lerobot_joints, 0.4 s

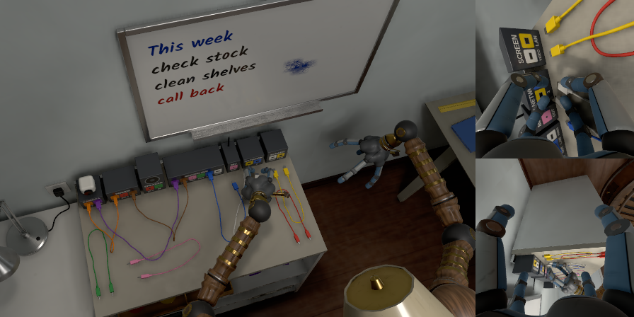R joints 61 57 -68 78 81 -91 -115, 744 -405 94, 9 49 -86, -59 73 36, 195, tips 0 -110 179, 109 0 179, 0 109 179, -109 0 179. L joints 31 35 -75 95 6 -58 81, 826 -34 37, 74 -26 -61, -65 -52 -56, 41, tips 0 31 179, 31 0 179, 0 -30 179, -31 -1 178. Torso joints 297. Base. Camera 67 357 1755, 44 -17 -88, -29 -96 4
{"right_j1.pos": 60.5, "right_j2.pos": 57.3, "right_j3.pos": -67.7, "right_j4.pos": 77.6, "right_j5.pos": 81.2, "right_j6.pos": -91.3, "right_j7.pos": -115.0, "right_grip.pos": 100, "right_thumb_x.pos": 0.0, "right_thumb_y.pos": -109.6, "right_thumb_z.pos": 178.9, "right_index_x.pos": 109.4, "right_index_y.pos": 0.0, "right_index_z.pos": 179.0, "right_middle_x.pos": 0.0, "right_middle_y.pos": 109.4, "right_middle_z.pos": 179.0, "right_ring_x.pos": -109.4, "right_ring_y.pos": 0.0, "right_ring_z.pos": 179.0, "left_j1.pos": 30.5, "left_j2.pos": 35.3, "left_j3.pos": -75.1, "left_j4.pos": 95.1, "left_j5.pos": 6.4, "left_j6.pos": -57.8, "left_j7.pos": 80.6, "left_grip.pos": 21, "left_thumb_x.pos": 0.0, "left_thumb_y.pos": 30.6, "left_thumb_z.pos": 178.9, "left_index_x.pos": 30.8, "left_index_y.pos": 0.2, "left_index_z.pos": 178.6, "left_middle_x.pos": -0.4, "left_middle_y.pos": -30.3, "left_middle_z.pos": 178.6, "left_ring_x.pos": -30.5, "left_ring_y.pos": -0.7, "left_ring_z.pos": 178.4, "t1.pos": 297.1, "forward.pos": 0.0, "left.pos": 0.0, "turn_left.pos": 0.0}

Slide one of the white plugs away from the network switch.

{"right_j1.pos": 60.5, "right_j2.pos": 57.3, "right_j3.pos": -67.7, "right_j4.pos": 77.5, "right_j5.pos": 81.2, "right_j6.pos": -91.3, "right_j7.pos": -115.1, "right_grip.pos": 100, "right_thumb_x.pos": 0.0, "right_thumb_y.pos": -109.6, "right_thumb_z.pos": 178.9, "right_index_x.pos": 109.4, "right_index_y.pos": 0.0, "right_index_z.pos": 179.0, "right_middle_x.pos": 0.0, "right_middle_y.pos": 109.4, "right_middle_z.pos": 179.0, "right_ring_x.pos": -109.4, "right_ring_y.pos": 0.0, "right_ring_z.pos": 179.0, "left_j1.pos": 30.3, "left_j2.pos": 34.8, "left_j3.pos": -75.0, "left_j4.pos": 93.9, "left_j5.pos": 6.0, "left_j6.pos": -56.6, "left_j7.pos": 80.5, "left_grip.pos": 18, "left_thumb_x.pos": 0.0, "left_thumb_y.pos": 25.2, "left_thumb_z.pos": 178.5, "left_index_x.pos": 25.8, "left_index_y.pos": 0.2, "left_index_z.pos": 178.6, "left_middle_x.pos": -0.4, "left_middle_y.pos": -25.3, "left_middle_z.pos": 178.7, "left_ring_x.pos": -26.0, "left_ring_y.pos": 0.0, "left_ring_z.pos": 178.7, "t1.pos": 297.0, "forward.pos": 0.0, "left.pos": 0.0, "turn_left.pos": 0.0}
